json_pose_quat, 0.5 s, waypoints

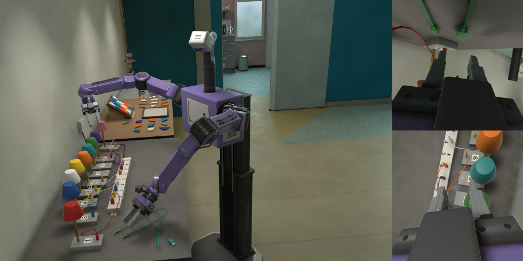R 527 -466 1117, 6 64 -77, 99 -15 -5, 40. L 636 209 885, 82 6 -58, -7 100 0, 40. Base. Camera 1034 1407 1757, -50 -79 -36, -84 55 -4
{"right": {"position": [0.527, -0.466, 1.117], "rotation": [0.241, -0.719, -0.605, -0.243], "gripper": 0.040}, "left": {"position": [0.636, 0.209, 0.885], "rotation": [0.460, -0.034, 0.887, 0.016], "gripper": 0.040}, "base": [0.000, 0.000, 0.000]}

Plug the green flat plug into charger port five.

{"left": {"position": [0.641, 0.210, 0.865], "rotation": [0.437, -0.029, 0.899, 0.017], "gripper": 0.031}}
